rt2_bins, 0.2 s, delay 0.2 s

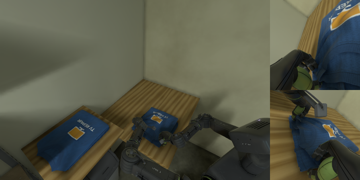R 429 78 831, 12 18 -98, 94 -32 6, 31, tips 15 24 124, 21 69 125, 4 70 125, -12 70 121, -28 72 109. L 647 165 830, 26 15 -95, -83 54 -15, 31, tips 15 -24 124, 21 -70 125, 4 -70 125, -13 -70 122, -27 -72 109. Base. Camera 37 497 1745, 71 -37 -60, -48 -88 -2

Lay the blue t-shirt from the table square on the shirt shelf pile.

0 123 139 128 126 134 142 174 128 128 128 128 128 128 128 128 128 128 128 128 128 128 128 120 137 127 125 133 148 194 127 135 130 128 126 129 128 128 129 128 125 128 128 125 128 128 128 128
